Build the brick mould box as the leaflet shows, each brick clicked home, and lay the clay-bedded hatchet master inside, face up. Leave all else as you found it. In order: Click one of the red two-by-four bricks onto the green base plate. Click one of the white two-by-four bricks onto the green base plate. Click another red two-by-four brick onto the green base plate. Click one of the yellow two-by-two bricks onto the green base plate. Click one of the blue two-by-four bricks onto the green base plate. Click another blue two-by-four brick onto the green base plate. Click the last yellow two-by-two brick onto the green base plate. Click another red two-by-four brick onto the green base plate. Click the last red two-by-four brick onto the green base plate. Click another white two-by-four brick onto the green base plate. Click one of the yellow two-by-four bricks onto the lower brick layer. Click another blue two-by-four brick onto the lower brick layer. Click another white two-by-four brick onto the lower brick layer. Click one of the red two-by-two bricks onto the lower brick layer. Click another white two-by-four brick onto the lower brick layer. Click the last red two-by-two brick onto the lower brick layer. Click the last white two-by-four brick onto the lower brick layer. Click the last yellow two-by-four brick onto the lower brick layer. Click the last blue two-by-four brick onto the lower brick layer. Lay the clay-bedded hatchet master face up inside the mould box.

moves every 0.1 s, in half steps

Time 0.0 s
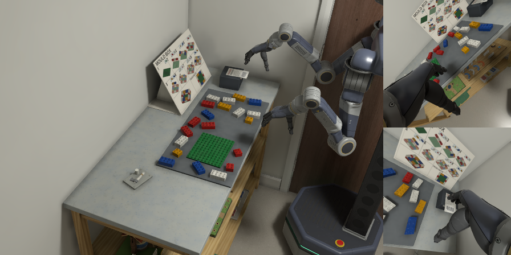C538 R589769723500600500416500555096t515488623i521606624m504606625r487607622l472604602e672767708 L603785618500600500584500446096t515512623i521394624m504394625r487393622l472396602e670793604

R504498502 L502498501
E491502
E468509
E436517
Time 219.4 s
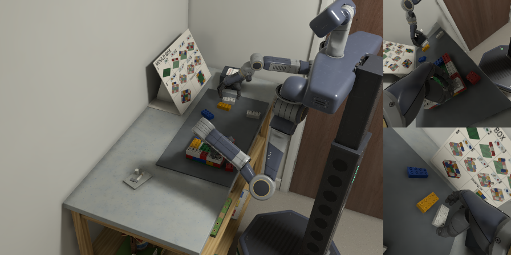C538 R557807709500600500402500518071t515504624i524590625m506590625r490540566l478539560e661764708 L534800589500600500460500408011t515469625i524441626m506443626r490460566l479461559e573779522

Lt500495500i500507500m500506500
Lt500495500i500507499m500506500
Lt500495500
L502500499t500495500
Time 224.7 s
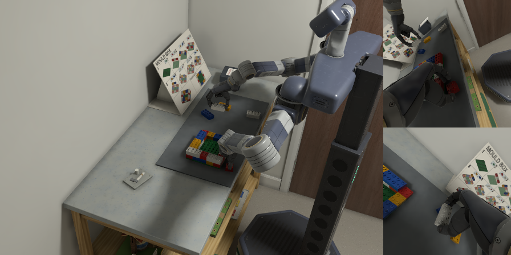C538 R539793665501600500405501531058t515510624i524582625m506582625r490541557l478541552e625760703 L550807584500600500487500401039t515480624i523426626m506426625r490460566l479461559e560715495

R462498400498508501500e412494448
R464500402500508500500r499502499e417492440
R466504405501508502500e426490436
R475514426499506503500e449494448
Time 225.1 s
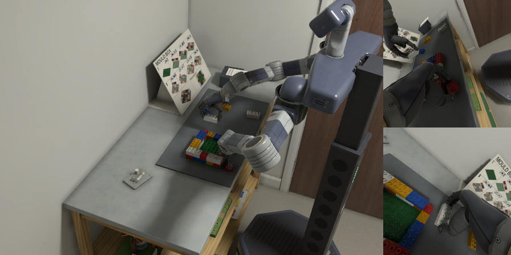C538 R530793643501600500407500538058t515510624i524582625m506582625r490543556l478542551e606758691 L550807583500600500487500401039t515480624i523426626m506426625r490460566l479461559e561715494

R485522452498504501500
R494522477
R501518494
R503510501
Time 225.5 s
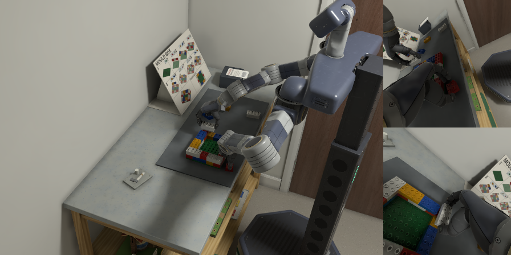C538 R527799636500600500408500539058t515510624i524582625m506582625r490543556l478542551e603759685 L550807584500600500487500401039t515480624i523426626m506426625r490460566l479461559e560715495

hold
R503500501
hold
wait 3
L504498502
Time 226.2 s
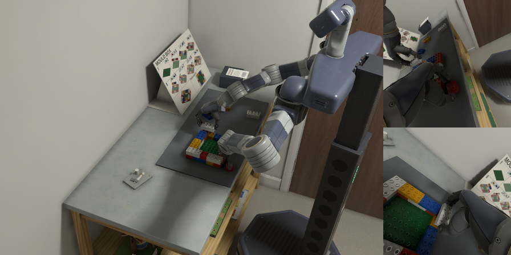C538 R527799636500600500408500539058t515510624i524582625m506582625r490543556l478542551e603760685 L550807584500600500487500401039t515480624i523426626m506426625r490460566l479461559e561715494

R504500502
hold
hold
hold
R504502502498502501500
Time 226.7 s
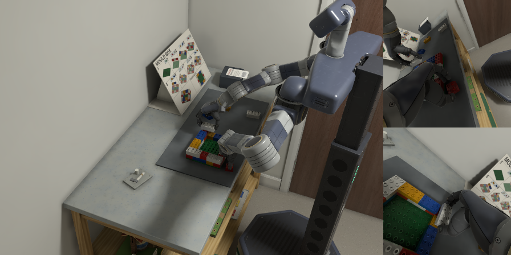C538 R528799637500600500408500539058t515510624i524582625m506582625r490543556l478542551e603760686 L550807584500600500487500401039t515480624i523426626m506426625r490460566l479461559e560715495

R505506504497504502500
R504514502
R502518499
R501516497
